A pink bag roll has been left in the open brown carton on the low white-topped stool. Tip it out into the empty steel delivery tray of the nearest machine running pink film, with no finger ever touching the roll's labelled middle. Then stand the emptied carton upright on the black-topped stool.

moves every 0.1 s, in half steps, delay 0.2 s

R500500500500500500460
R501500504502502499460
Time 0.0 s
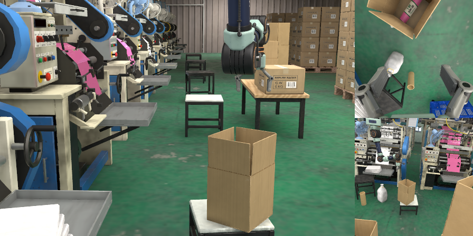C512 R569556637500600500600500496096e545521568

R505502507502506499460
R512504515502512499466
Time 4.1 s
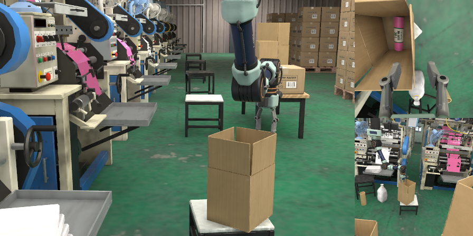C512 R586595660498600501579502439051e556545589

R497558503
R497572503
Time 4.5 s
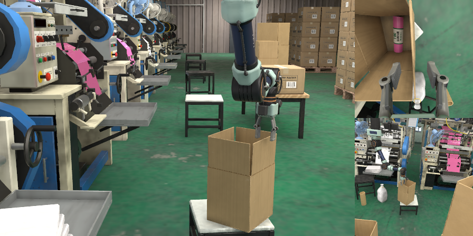C512 R586605660497600501579503439051e556545589

R499556503502500499460
R499536503502500499460
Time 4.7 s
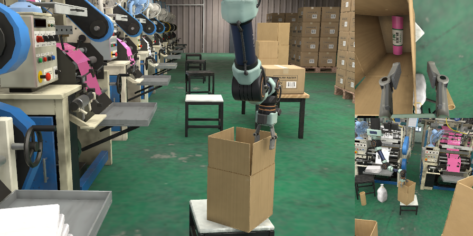C512 R585614661497600501579503439052e557544590

R498520501502500499460
R500510500502500499460
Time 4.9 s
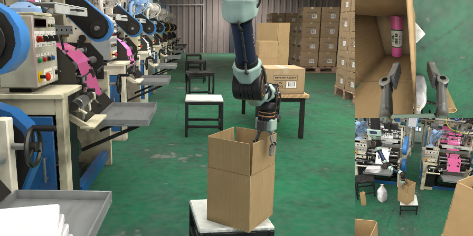C512 R585619661497600502579503439049e557544591

R500504500500500500466
hold
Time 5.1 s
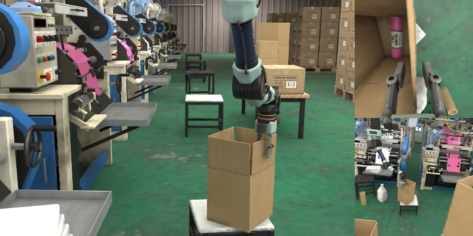C512 R585621661497600502579504439027e557544592

hold
hold
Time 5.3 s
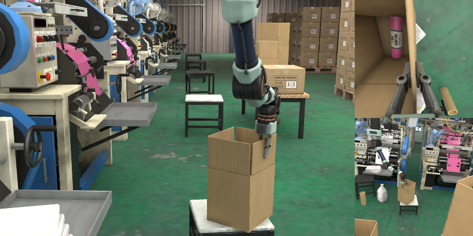C512 R585621661497600502579504439006e557543592

hold
hold
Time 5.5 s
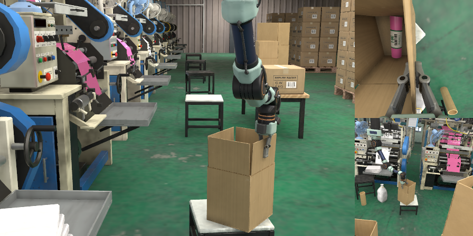C512 R585621661497600502579503439003e557543592

hold
hold
R501498502
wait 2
R501488502500498500500
R501478502500494500500
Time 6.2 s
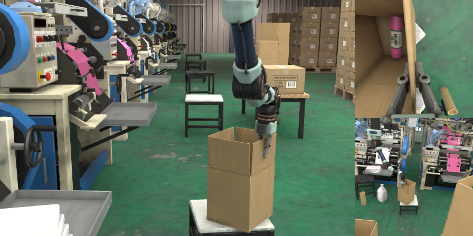C512 R585621661497600502579503439003e557543592

R501464504500488500500
R501448510503482503500
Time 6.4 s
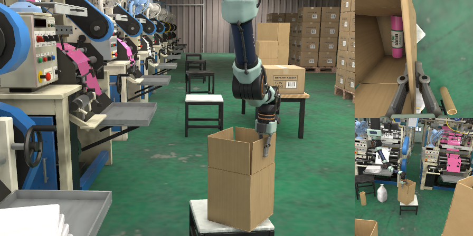C512 R585620661498600501580503440003e557543592

R505438515505474502500
R510428516505468502500
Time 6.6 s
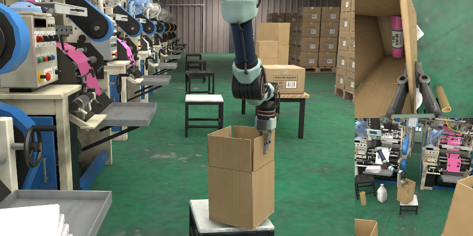C512 R585616661498600500583501445003e557543592

R508428516503466503500
R509432518503464503500
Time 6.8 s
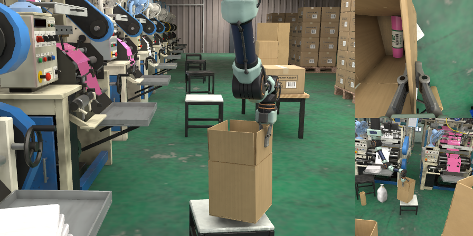C512 R586609663498600500589502455003e557543592

R509438520504464501500
R509440518504464501500
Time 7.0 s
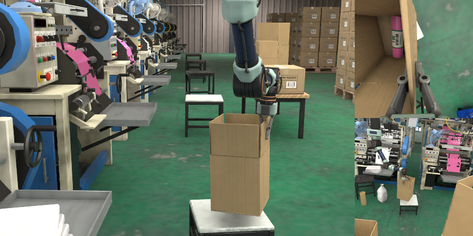C512 R587601664497600499594502467003e558542594

R508442516503464503500
R509444518501464504500
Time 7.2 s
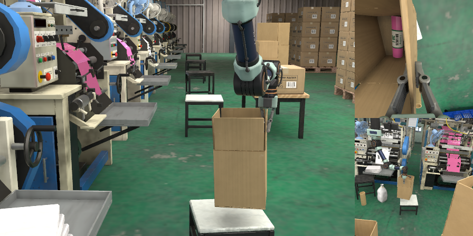C512 R587596666498600500597502478003e559541595

R511448519503466503500
R509448518503464503500
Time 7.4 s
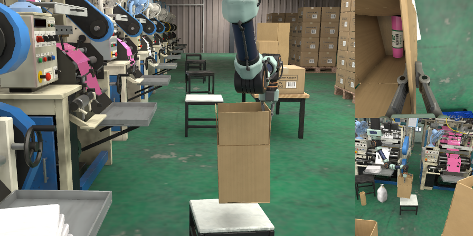C512 R588589667498600499600502495003e560539598

R508452516501464504500
R508454516501464504500
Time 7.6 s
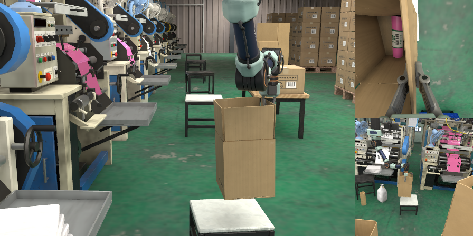C512 R590584669498600499600502509003e561538600

R509458518501464504500
R509460518501464504500
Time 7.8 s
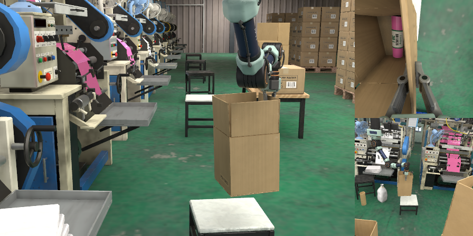C512 R590580670498600499598502520003e562536602

R508462516501464504500
R508464516501464504500
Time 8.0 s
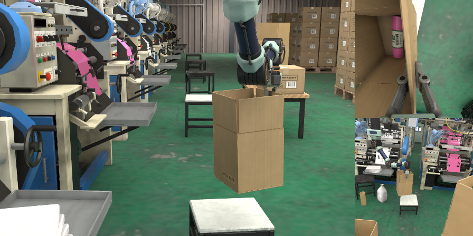C512 R591575673498600498593502537003e563534604

R508468516499466504500
R510472517499466503500
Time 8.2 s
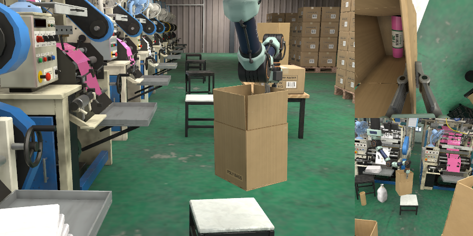C512 R592571674499600499587502550003e563532607

R510472517499464504500
R508476516500464506500
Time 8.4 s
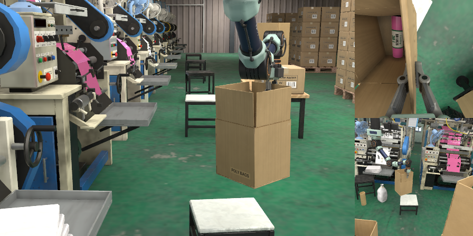C512 R593568676499600498579502561003e564529609

R508478516500464506500
R508482516499466503500
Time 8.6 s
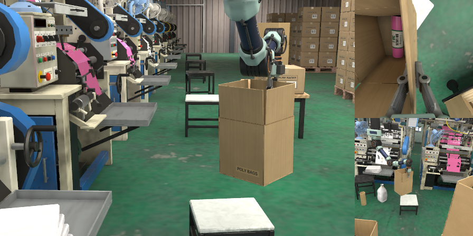C512 R594566678499600498570502572003e565527611

R508486516499468503500
R507490513497474503500
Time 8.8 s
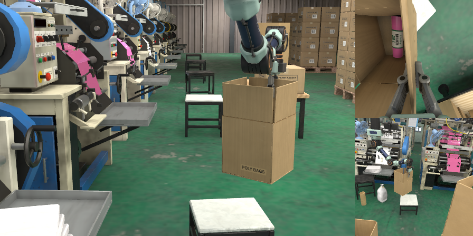C512 R595564679498600498562503579003e566525612

R505490509499482503500
R504492505499488503500
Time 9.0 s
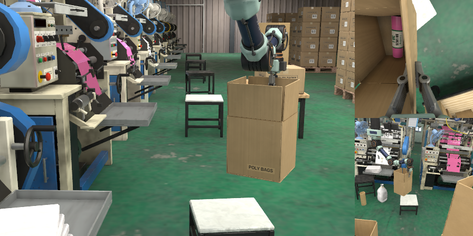C512 R596563681498600498549502587003e567523614

R499494503497494503500
hold
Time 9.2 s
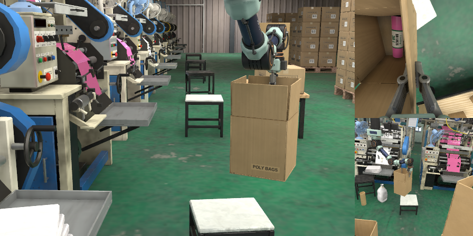C512 R596562682499600499543502590003e567522615

R500496500494500500500
hold
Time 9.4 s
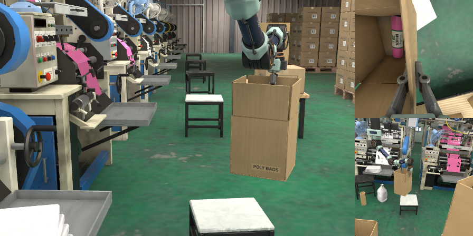C512 R596562682498600498542502591003e568522615

hold
hold
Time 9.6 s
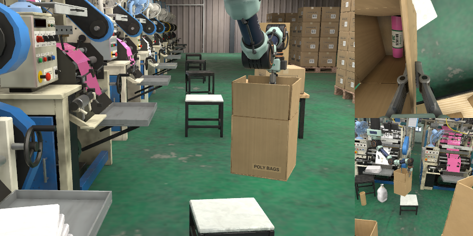C512 R596562682499600498542503591003e567521615

B502500500
B506500501
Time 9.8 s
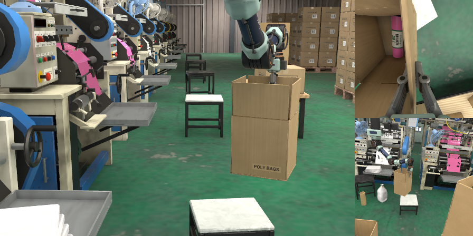C512 R596563682499600498542503591003e567521615

B511501502
B516501502
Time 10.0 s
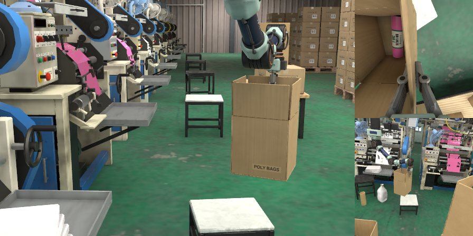C512 R596563682499600497542503591003e568521615

B520502503
B525502504
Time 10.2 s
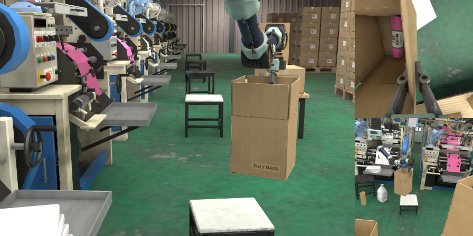C512 R596563685499600497542503591003e567521618

B528502504
B533502505
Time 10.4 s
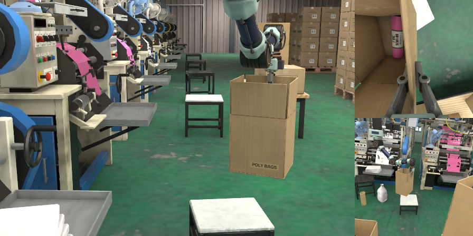C512 R595563690499600497541503591003e567521622

B537503505
B541503506
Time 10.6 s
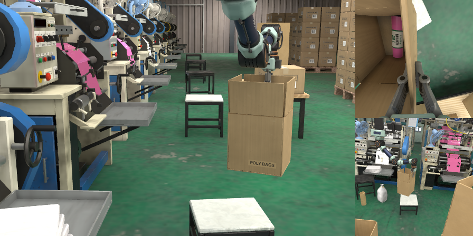C512 R594563697499600497541503591003e566521628

B545504507
B548504507
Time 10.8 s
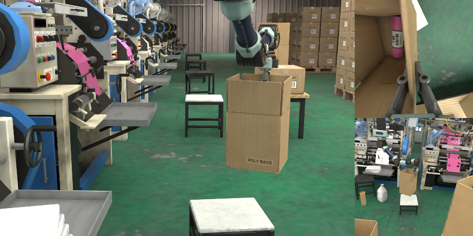C512 R593563703499600497540503592003e565521636

B551504507
B554504508
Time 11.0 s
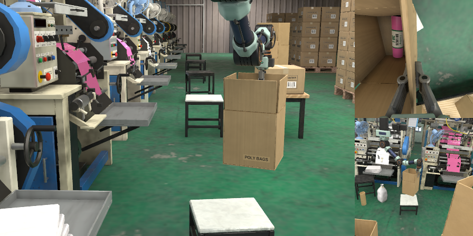C512 R590563716499600497539503592003e564521646

B558504509
B562505509
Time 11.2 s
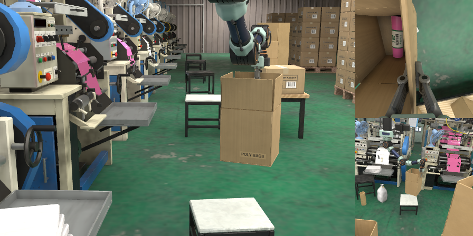C512 R588563728499600497538503593003e563521657

B563505509
B565506510
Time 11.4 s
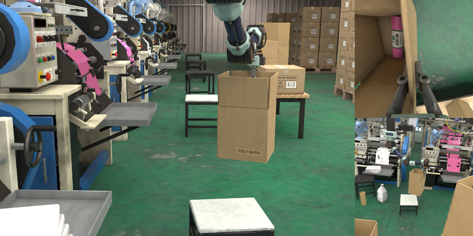C512 R585563741499600497536503593003e561521670

B568506510
B570506510
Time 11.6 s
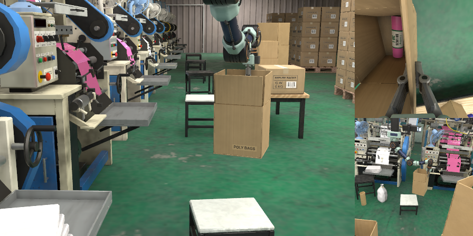C512 R582563756499600498535503594003e559521684

B572505510
B573506511
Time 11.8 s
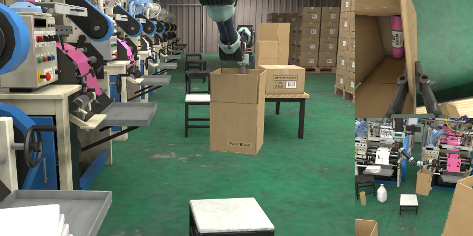C512 R578563771499600497534503594003e556521698

B574506511
B576506511
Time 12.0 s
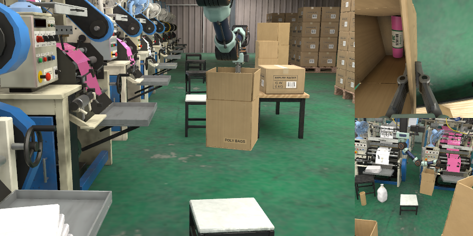C512 R575562788499600497532503595003e553521714

B576506511
B576506511
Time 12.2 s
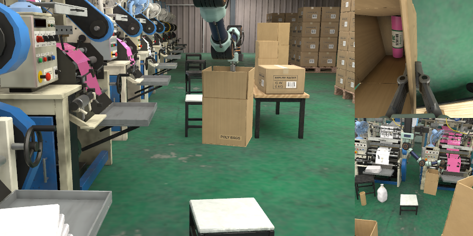C512 R570563804499600497531503595003e550521730

R500496500 B576506512
B576506512
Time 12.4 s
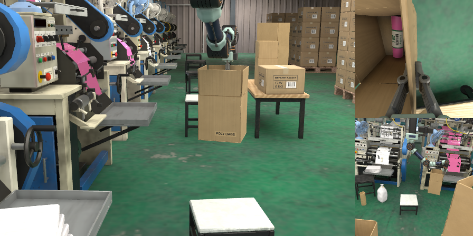C512 R567562817499600497530503595003e547521747

B575507511
B576507511
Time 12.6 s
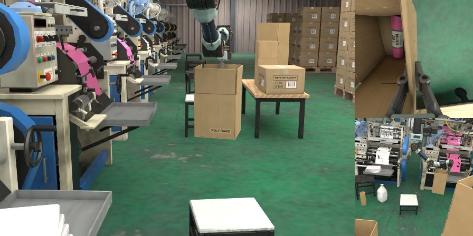C512 R561563834499600497528503596003e543521764

B575506511
B572505510
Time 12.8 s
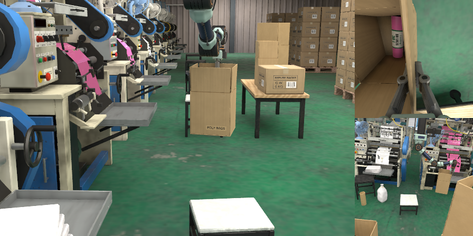C512 R555563855499600497526503597003e539521780

B571505510
B569506510
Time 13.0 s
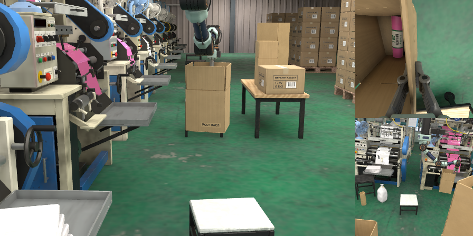C512 R550562868499600498525503597003e534521796

B567506510
B565506510
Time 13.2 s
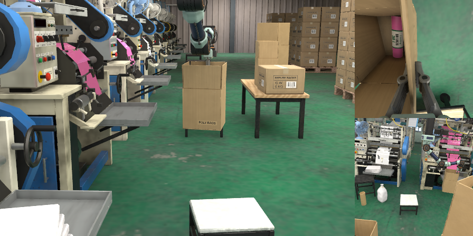C512 R544563886499600497523503597003e530521811

B563505510
B560504509
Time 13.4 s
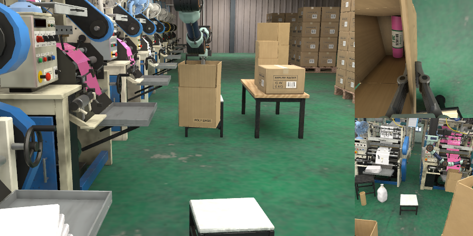C512 R538562901499600497521503598003e525521826

B558504508
B554504508
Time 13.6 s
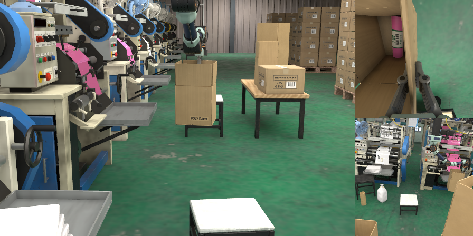C512 R533563914499600497520503598003e521521839

B550504507
B546504507
